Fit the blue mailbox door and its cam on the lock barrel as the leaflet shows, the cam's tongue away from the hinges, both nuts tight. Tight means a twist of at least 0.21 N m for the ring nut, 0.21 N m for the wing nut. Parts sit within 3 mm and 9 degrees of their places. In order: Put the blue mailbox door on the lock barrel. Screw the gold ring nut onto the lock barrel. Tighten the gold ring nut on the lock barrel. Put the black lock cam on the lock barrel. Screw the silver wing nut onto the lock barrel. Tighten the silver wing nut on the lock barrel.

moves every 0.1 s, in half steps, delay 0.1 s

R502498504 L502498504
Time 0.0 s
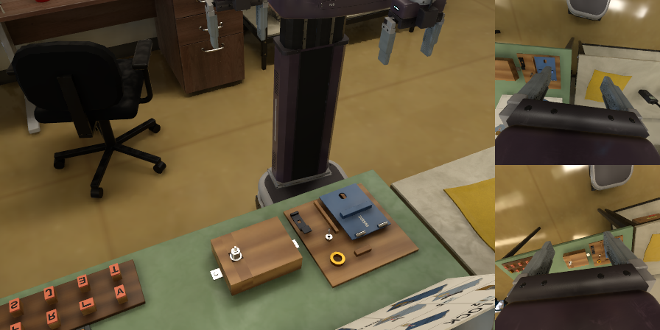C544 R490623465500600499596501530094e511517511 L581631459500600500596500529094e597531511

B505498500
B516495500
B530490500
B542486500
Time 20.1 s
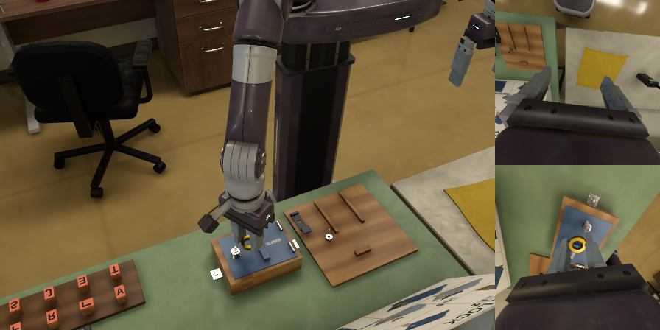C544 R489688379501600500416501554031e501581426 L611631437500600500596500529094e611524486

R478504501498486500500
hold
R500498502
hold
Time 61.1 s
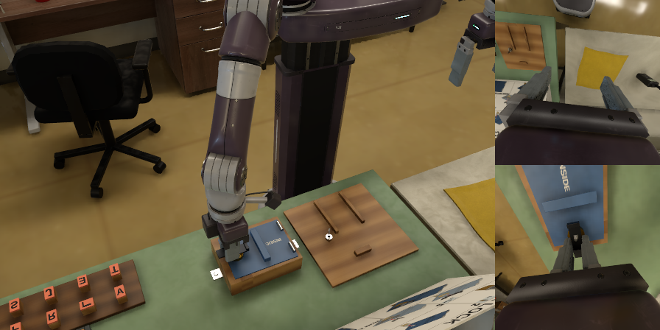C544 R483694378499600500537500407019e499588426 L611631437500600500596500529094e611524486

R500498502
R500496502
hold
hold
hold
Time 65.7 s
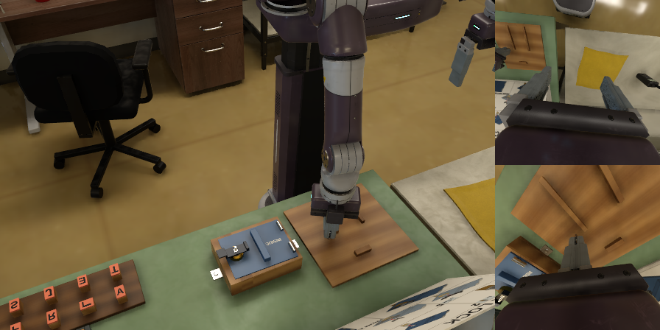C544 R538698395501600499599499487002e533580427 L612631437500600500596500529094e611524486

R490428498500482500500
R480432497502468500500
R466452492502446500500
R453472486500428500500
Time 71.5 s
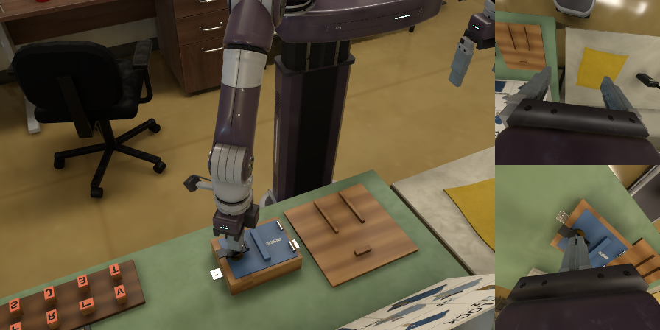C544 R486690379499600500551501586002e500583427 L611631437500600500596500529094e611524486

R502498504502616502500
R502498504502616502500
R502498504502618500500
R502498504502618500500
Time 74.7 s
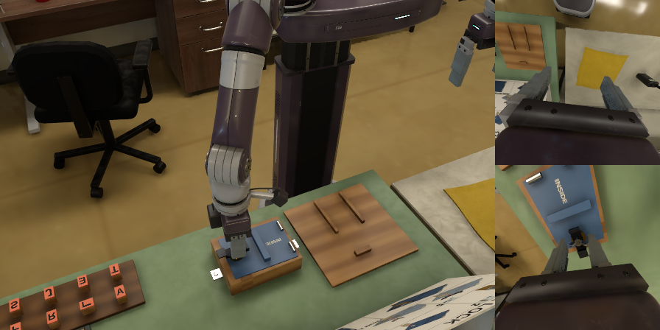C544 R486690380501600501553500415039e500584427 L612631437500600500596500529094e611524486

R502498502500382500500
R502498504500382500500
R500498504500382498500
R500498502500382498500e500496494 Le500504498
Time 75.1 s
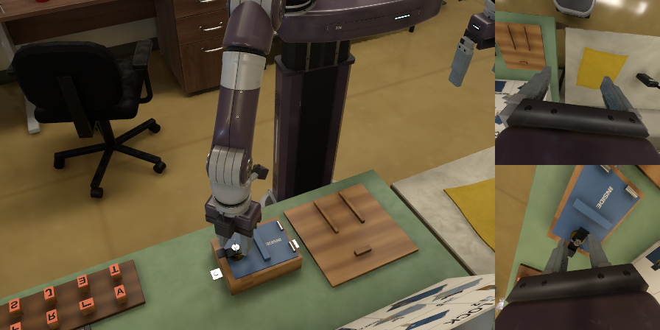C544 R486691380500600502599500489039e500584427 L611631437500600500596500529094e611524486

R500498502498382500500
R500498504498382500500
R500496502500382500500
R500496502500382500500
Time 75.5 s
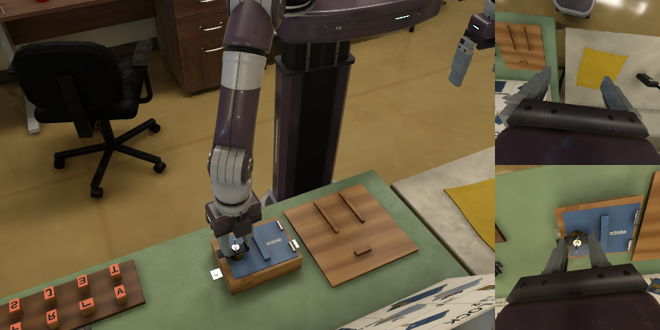C544 R486691380499600501578500562039e500583426 L611631437500600500596500529094e611524486

R502498502500382500500
R502498502500382498500
R502498502500382498500
R500496502498382500500
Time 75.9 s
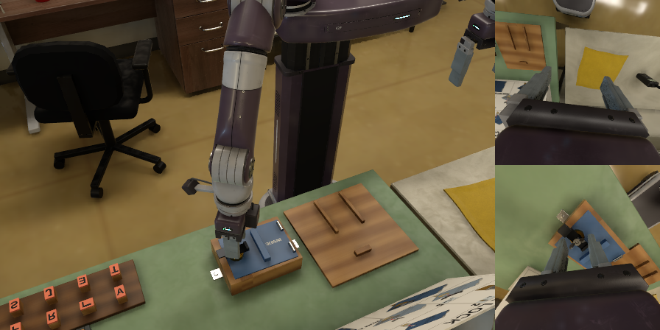C544 R486691380499600500489500599039e500583426 L611631437500600500596500529094e611524486

R500496502498382500500
R502498502498382498500
R502498502500390498461
R502498502500432500500
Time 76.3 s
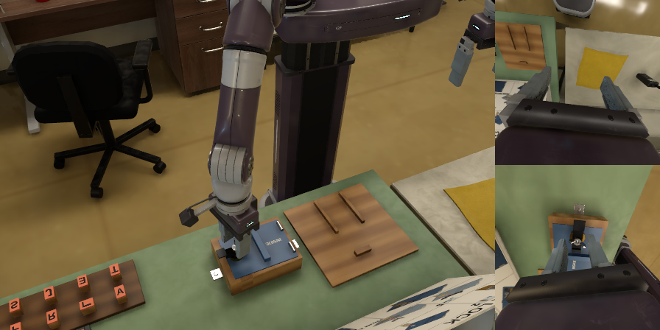C544 R486691380500600499417500556021e500582426 L611631437500600500596500529094e611524486

R502498502498476500500
hold
hold
hold
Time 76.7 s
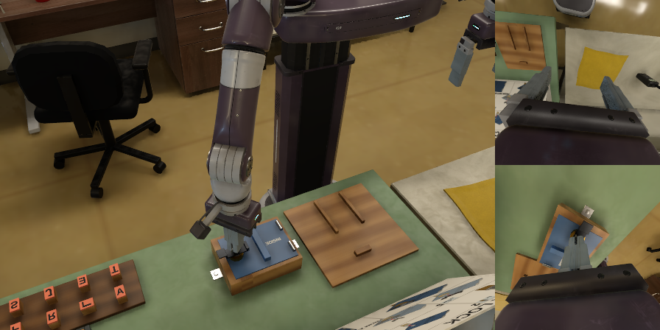C544 R486691380500600499411500547002e500582426 L611631437500600500596500529094e611524486

R502498504500550500500
R500498504500600502500
R500498504500618502500
R502498502500618502500
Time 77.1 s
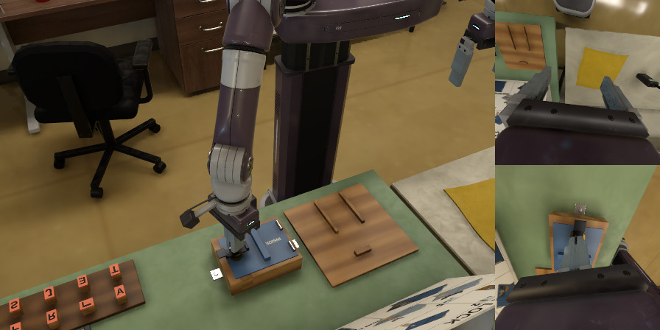C544 R486691380499600499463500593002e500582426 L612631437500600500596500529094e611524486

R502498504500618502500
R500498504500618502500
R500498504502618502500
R502498504502618502500
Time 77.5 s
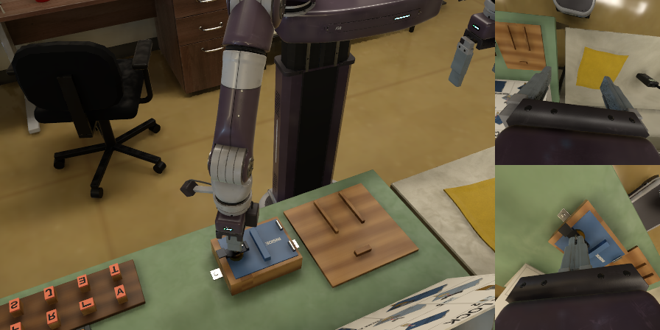C544 R486691380499600500539500592002e500583426 L611631437500600500596500529094e611524486

R502498504502618502500
R502498504502618502500
R502498504502618502500
R502498504502618502500
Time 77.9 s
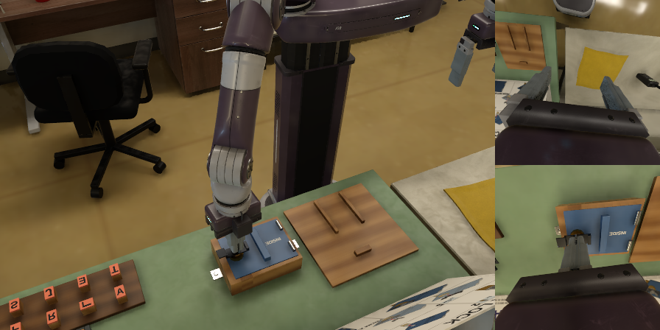C544 R486691380500600501596500527002e500583426 L611631437500600500596500529094e611524486

R502498504502618500500
R502498504502618500500
R502498504502620500500
R502498504502620500500
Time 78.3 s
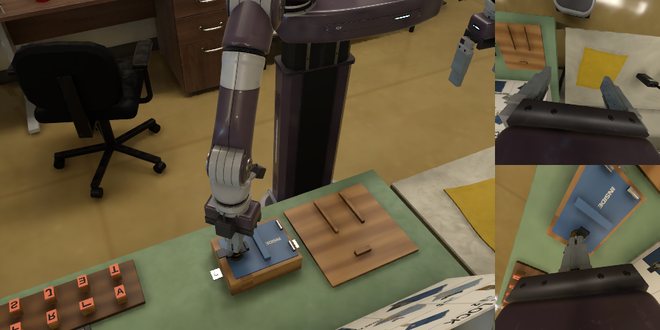C544 R486691380500600501574500433002e500583426 L611631437500600500596500529094e611524486

R502498504502618500500
R504498504502618500500
R504498504500618498500
R504498504500618498500
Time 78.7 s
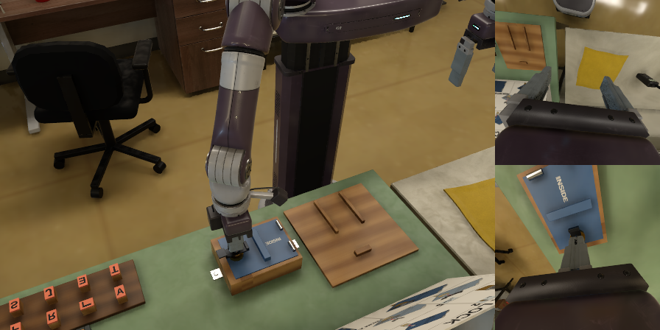C544 R486691380501600500506500400002e500583426 L611631437500600500596500529094e611524486

R504498504500618500500
R504498502500618500500
R502498502500618500500
R502498502500618500500
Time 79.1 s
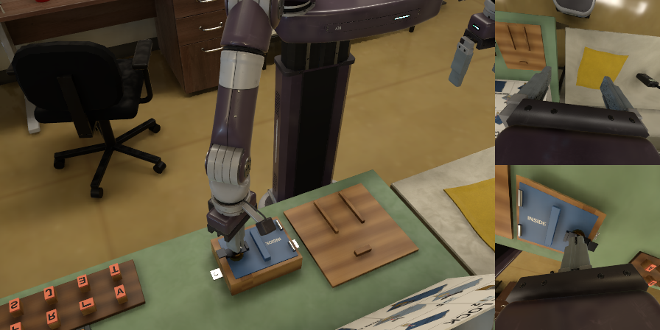C544 R486691380501600499419500442002e500583427 L611631437500600500596500529094e611524486

R502498502500618500500
R502498502500610500537
R502498502500570500500
hold
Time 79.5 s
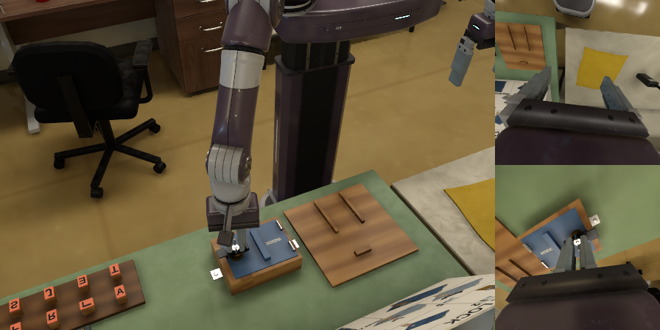C544 R486691380501600498400501502039e500583427 L611631437500600500596500529094e611524486

hold
R500496504500492500500
R502496504500450500500
R502498502500406500500
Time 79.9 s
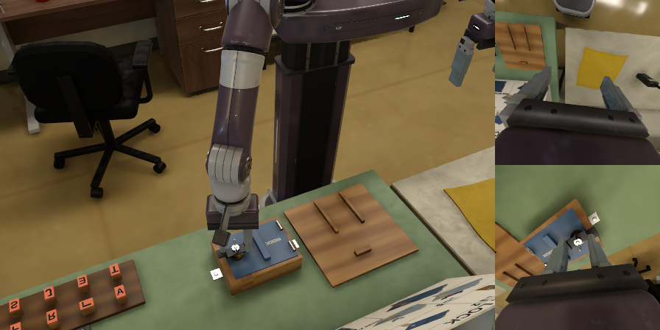C544 R486691380501600499401501487039e500583427 L611631437500600500596500529094e611524486

R502498502500386500500
R502498502498382498500
R502498504498380498500
R500496504500382500500
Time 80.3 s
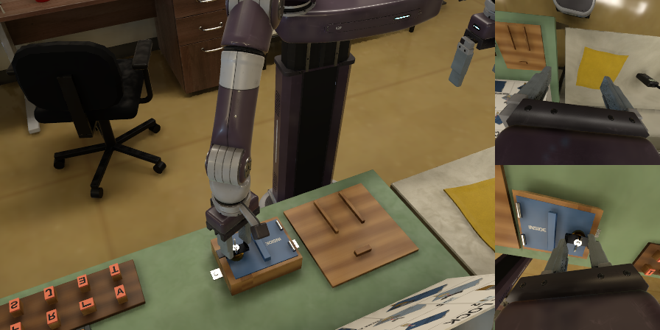C544 R486691380502600499447500415039e499583427 L611631437500600500596500529094e611524486

R500496504500382500500
R502498504500382498500
R502498502500382498500
R500496502500382500500
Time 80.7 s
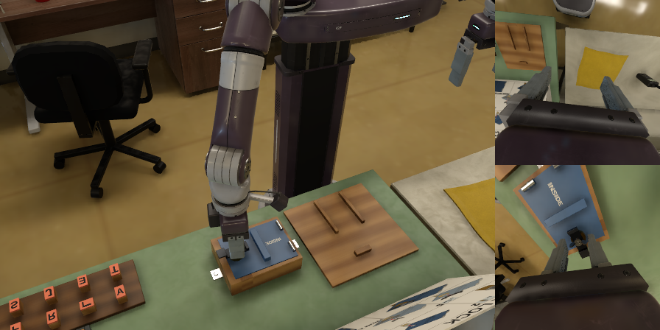C544 R487691380501600501533500406039e500584427 L611631437500600500596500529094e611524486

R500496504498382500500
R500496504500382498500
R500498502500382498500
R500498502500382500500
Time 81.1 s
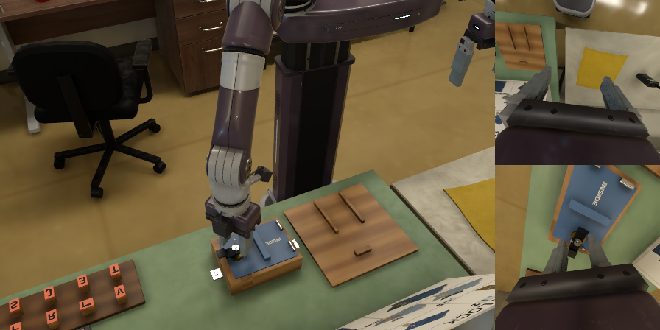C544 R486691380501600502594500467039e500584426 L611631437500600500596500529094e611524486

R502498502498382500500
R502496502500382498500
R500496504500382500500
R500498502498382500500
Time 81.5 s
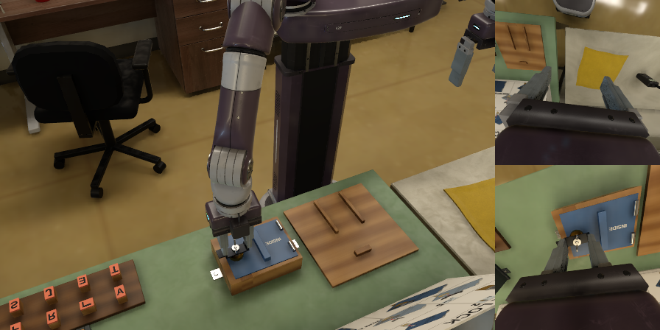C544 R486691380499600501585500553039e500584426 L611631437500600500596500529094e611524486

R500498502498382500500
R500496502500382500500
R502496502500382500500
R502498502500382498500
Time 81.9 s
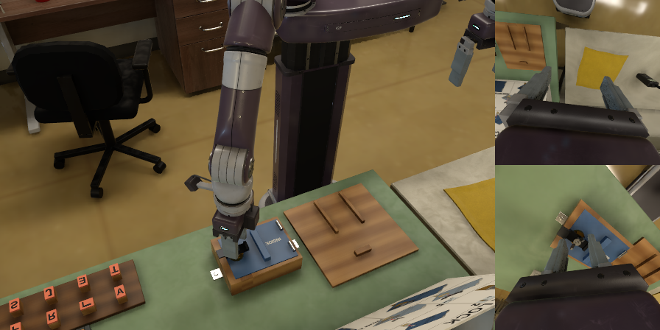C544 R486691380498600500501500600039e501583427 L611631437500600500596500529094e611524486

R500498502500382498500
R500496502498382500500
R502496502498382500500
R502496504500390498461
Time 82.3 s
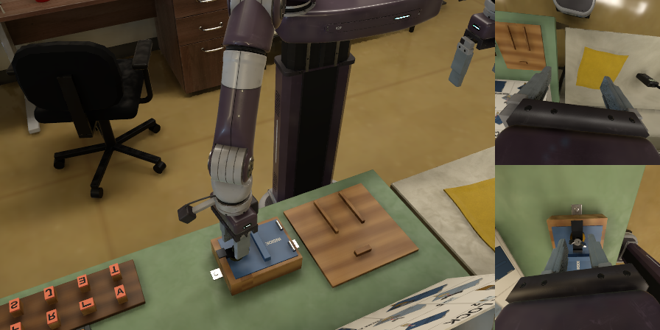C544 R486691380499600499423500564039e500583427 L611631437500600500596500529094e611524486

R502498502500432498500
hold
R502498502498498500500
hold
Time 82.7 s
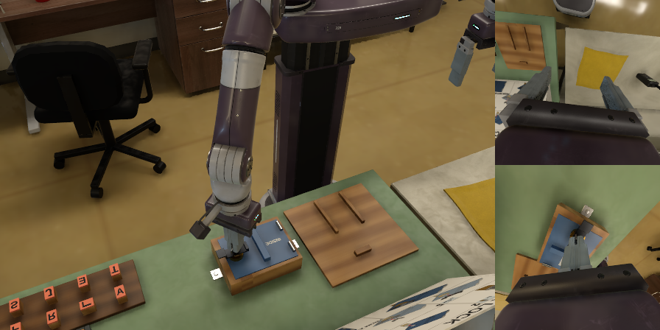C544 R486691380500600499412500547002e500583427 L611631437500600500596500529094e611524486

hold
hold
R500498502500550502500
R500498502500600502500
R500498502500616502500
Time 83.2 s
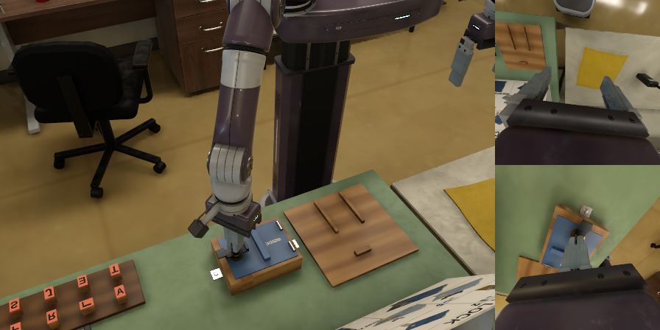C544 R486691380499600499427500568002e500583427 L611631437500600500596500529094e611524486

R500498502500618502500
R500498504500618502500
R500498504500618502500
R500498504500618502500
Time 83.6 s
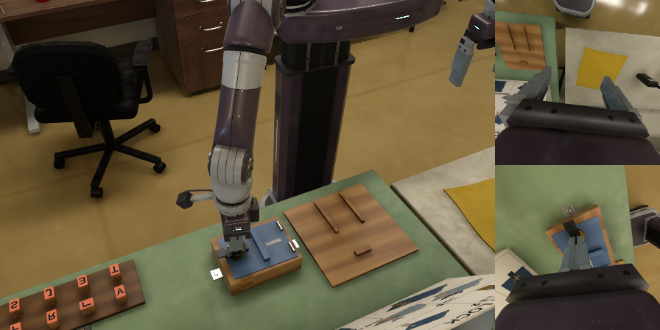C544 R486691379499600500507500600002e500583427 L611631437500600500596500529094e611524486

R500498504502618502500
R500498506502618502500
R502498506502618502500
R502498506504618502500
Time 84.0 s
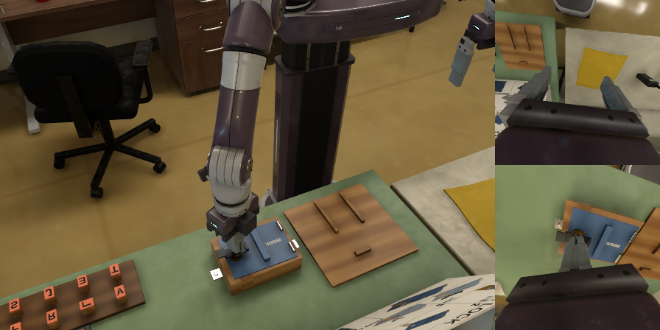C544 R486691379500600500582500557002e500583427 L611631437500600500596500529094e611524486

R502498506504618502500
R502498508502618502500
R502498508502618500500
R504498506504620500500
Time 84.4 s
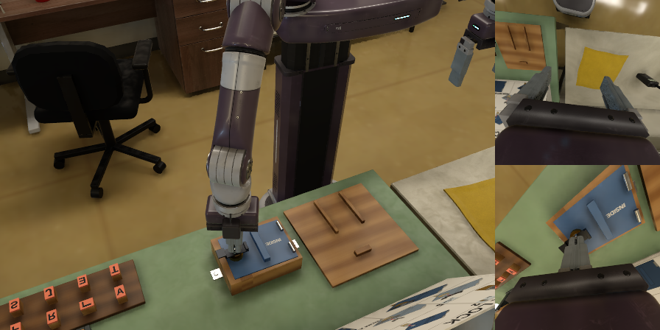C544 R486691379500600500596500472002e500584427 L611631437500600500596500529094e611524486

R504498506504620500500
R504498506502618500500
R504498506500618498500
R504498506500618498500
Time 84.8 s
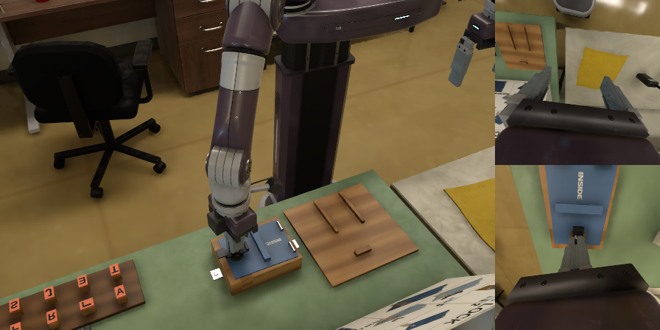C544 R486691379500600500538500407002e500584427 L611631437500600500596500529094e611524486

R504498504502618500500
R504498504502618500500
R504498504500618500500
R504498502500618500500
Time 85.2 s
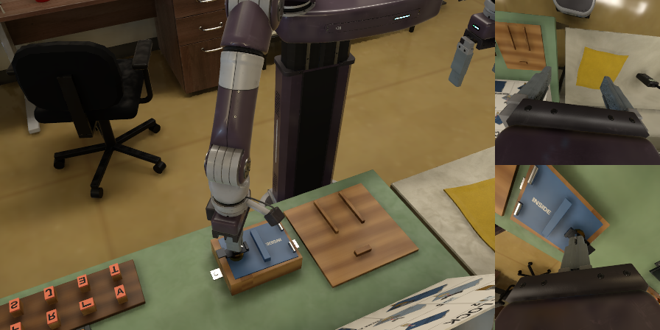C544 R486691380501600500451500413002e500583427 L611631437500600500596500529094e611524486

R504498502500618500500
R504498502500618500500
R502498502500610502537
R502498502500568502500
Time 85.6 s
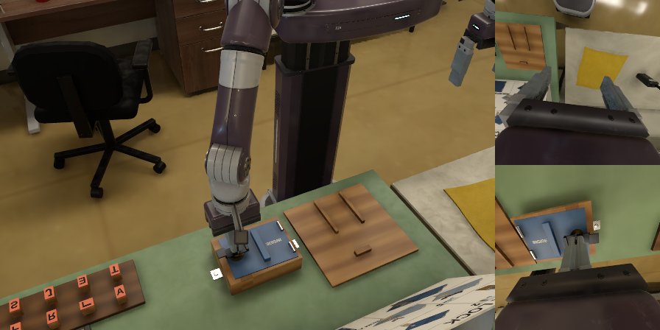C544 R486691380500600498400500492007e500583427 L611631437500600500596500529094e611524486

R502498502500524500500
hold
R500496502500492500500
R502496502500450500500
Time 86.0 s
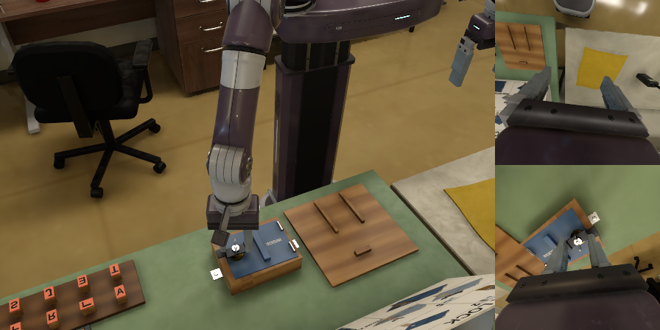C544 R486691380500600499400500501039e500583427 L611631437500600500596500529094e611524486

R502496502500406500500
R502498502500384498500
R502498502500380498500
R502496504498382498500
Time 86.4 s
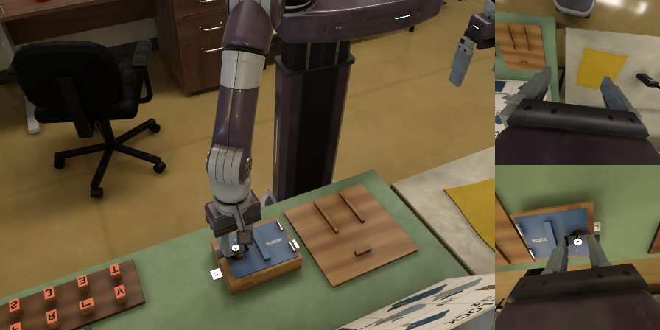C544 R486691379501600500429501429039e500584427 L611631437500600500596500529094e611524486

R502496504498382498500
R500498504500382500500
R500498502500382500500
R502498502500382498500
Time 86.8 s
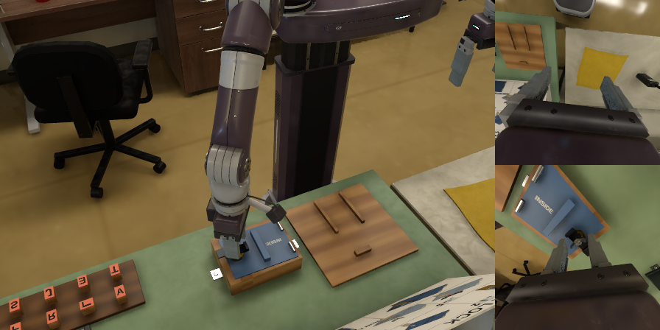C544 R486691380501600500511500401039e500584427 L611631437500600500596500529094e611524486

R502498504500382498500
R500496504500382500500
R500496504498382500500
R500498502500382498500
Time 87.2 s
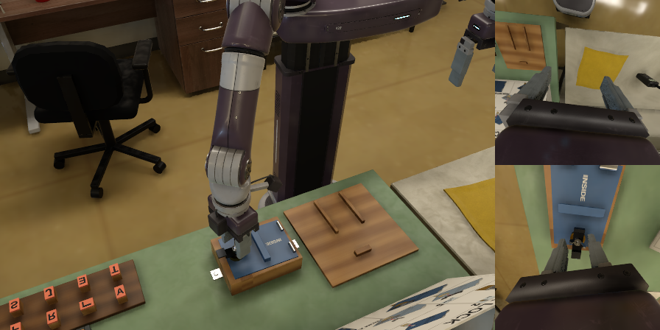C544 R486691380500600501578501437039e500584427 L611631437500600500596500529094e611524486

R500498502500382498500
R500498502500382500500
R502496504498382500500
R502496504498382500500
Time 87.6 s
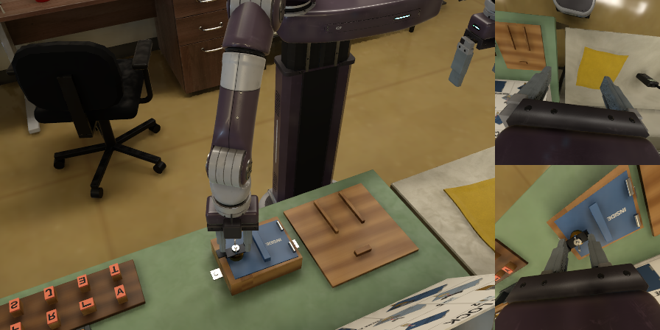C544 R486691380499600501595500532039e500584427 L611631437500600500596500529094e611524486

R500496502500382500500
R500496502500382500500
R500498502500382498500
R500498502500382498500e498494494 Le500504498
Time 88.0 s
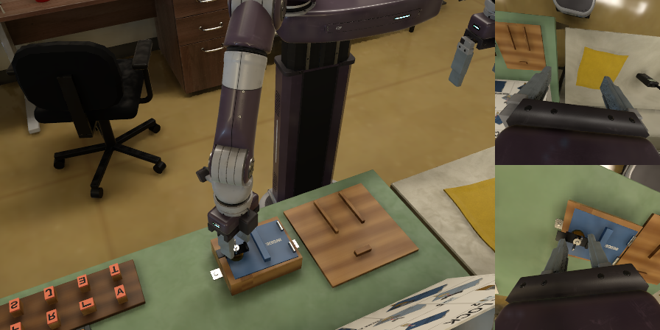C544 R486691380499600501534500594039e500584427 L611631437500600500596500529094e611524486

R500496502498382500500
R502498502498382500500
R502496500498382500500
R502496502500382500500
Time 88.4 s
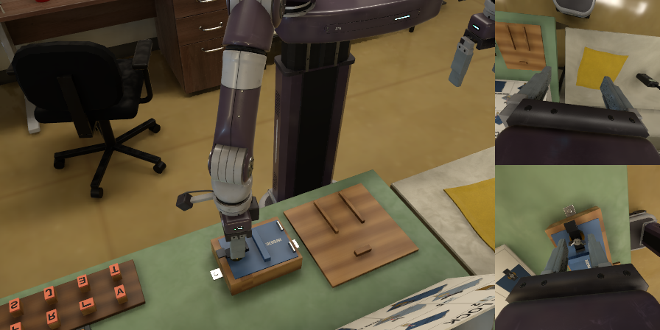C544 R486691380499600499457500591039e500582426 L611631437500600500596500529094e611525486

R502496502500390498461
R502498504500432498500
R500498502498476500500
hold
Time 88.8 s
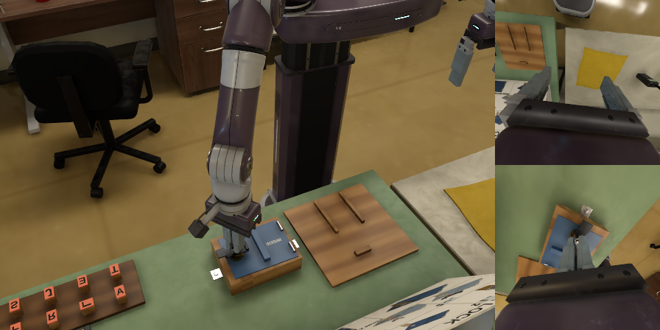C544 R486691380500600499412500547002e500582426 L611631437500600500596500529094e611525486

hold
hold
R502498502500550500500
R502498502500600502500
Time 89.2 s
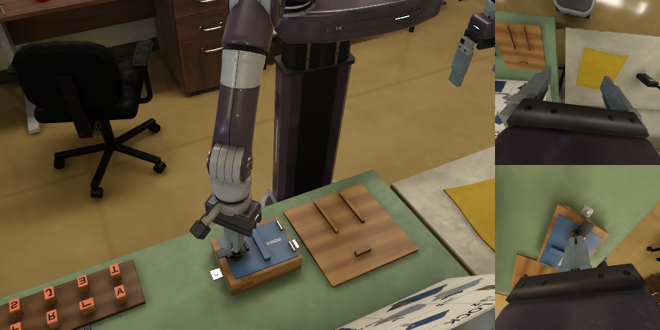C544 R486691380499600499427500568002e500582426 L611631437500600500596500529094e611525486

R500498502500616502500
R500498502500618502500
R500498504500618502500
R500498504500618502500
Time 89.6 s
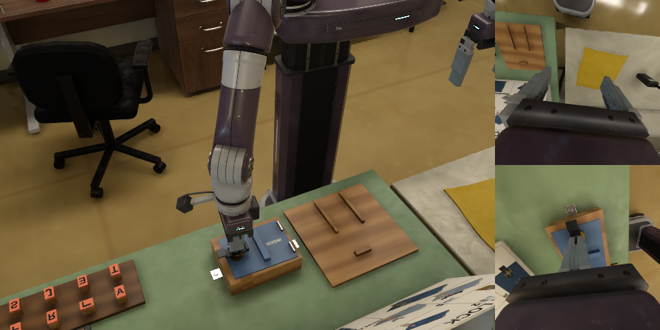C544 R486691380499600500506500600002e500583426 L612631437500600500596500529094e611525486

R500498504500618502500
R500498504502618502500
R500498504502618502500
R500498506502618502500
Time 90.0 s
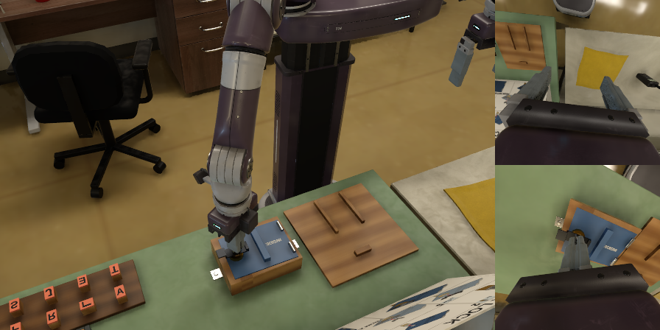C544 R486691379500600500575500566002e500583426 L611631437500600500596500529094e611525486

R502498506502618502500
R502498506504618502500
R502498506504618502500
R502498506502620500500
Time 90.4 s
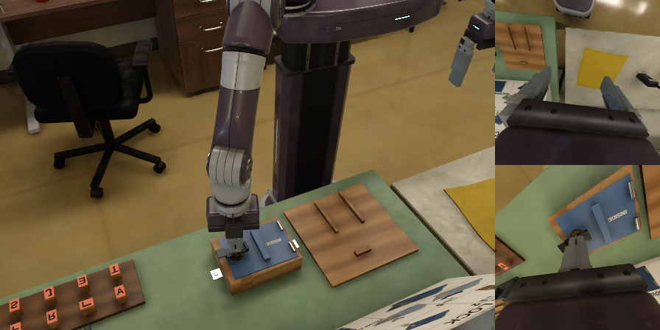C544 R486691379500600501599500483002e500583426 L611631437500600500596500529094e611524486

R502498506502620500500
R502498506502618500500
R504498506502618500500
R504498504502618500500
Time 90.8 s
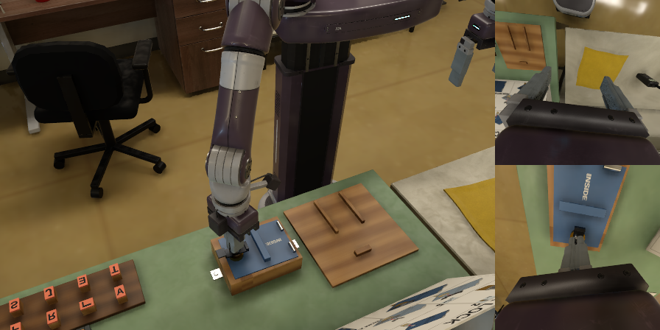C544 R486691380500600500548500412002e500583426 L611631437500600500596500529094e611524486

R504498504502618498500
R504498504500618498500
R504498504500618500500
R504498504500618500500
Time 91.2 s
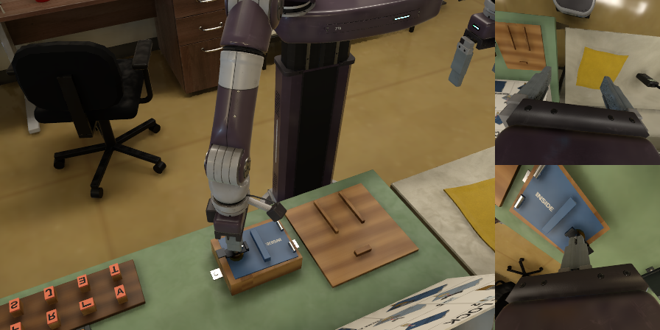C544 R486691380501600499452500412002e499583427 L611631437500600500596500529094e611525486

R504498502500618500500
R502498502502618500500
R502498502500618500500
R502498502500610502537
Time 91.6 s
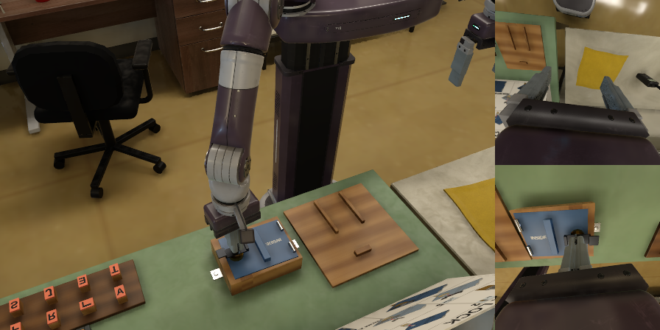C544 R486691380501600498402500482002e499583427 L612631437500600500596500529094e611525486

R502498502500568502500
R502498502500524500500
hold
R502498504500492500500
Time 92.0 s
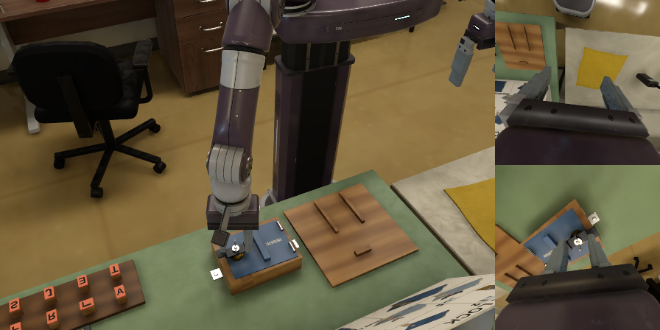C544 R486691379500600498400500503039e500583427 L611631437500600500596500529094e611525486

R502496504500450500500
R502496502500406500500
R500496502500386500500
R500498504500382498500
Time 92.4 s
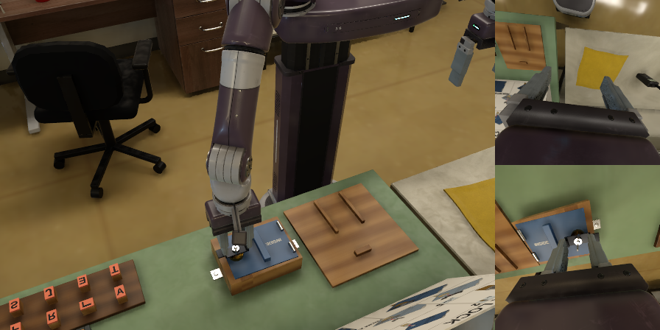C544 R486691380501600499422500438039e500583427 L611631437500600500596500529094e611525486

R502498504500380498500
R502498502498382498500
R502496502498382498500
R500496504500382500500
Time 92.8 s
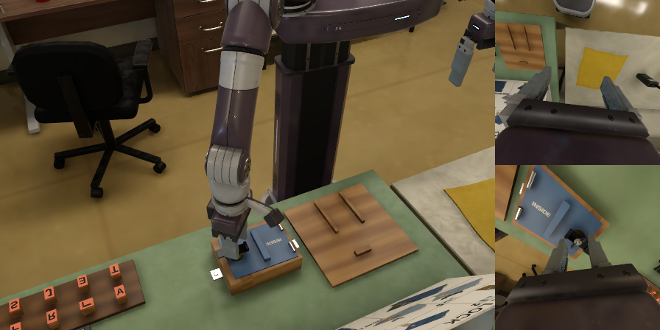C544 R486691380502600500500500400039e499583427 L611631437500600500596500529094e611525486

R500496504500382500500
R502498502500382498500
R502498502500382498500
R500496504500390500461
